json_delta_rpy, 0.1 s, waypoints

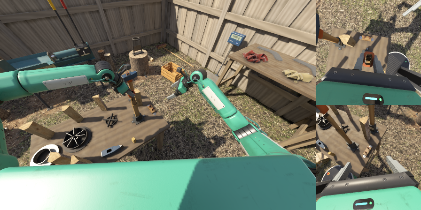R 627 -114 266, 23 60 -76, 94 -35 0, 110. L 578 140 311, 22 -36 -91, -86 -50 -1, 28. Base. Camera 130 -3 783, 60 -2 -80, -4 -100 0

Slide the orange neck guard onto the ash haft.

{"right": {"position": {"x": -0.1, "y": -0.4, "z": -0.4}}, "left": {"position": {"x": -5.0, "y": 0.2, "z": -15.0}, "grip": 0.00}, "base": {"forward": 0.0, "left": -0.3, "turn_left": 0.0}}
